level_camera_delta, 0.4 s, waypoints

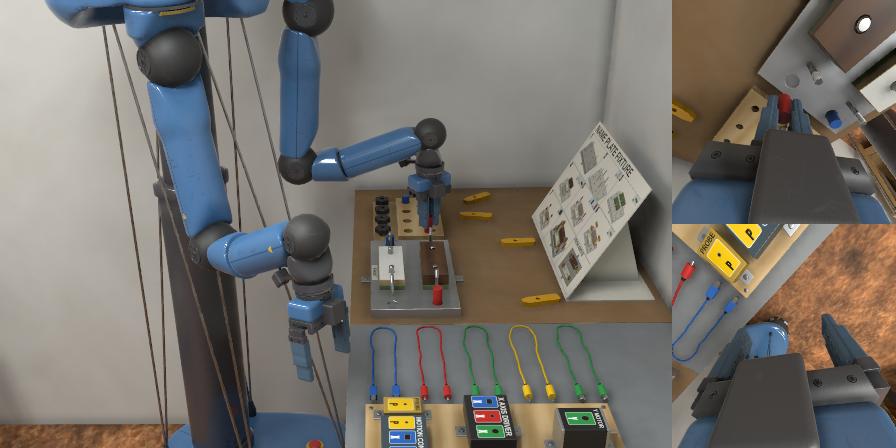R -48 826 1174, 9 99 -11, -59 -4 -81, 94. L 196 888 1826, 0 100 1, -88 1 -47, 18. Base. Camera 964, -1 44 90, 100 3 0

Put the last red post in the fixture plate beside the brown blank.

R500500500 L501514479499500500490 B500500500
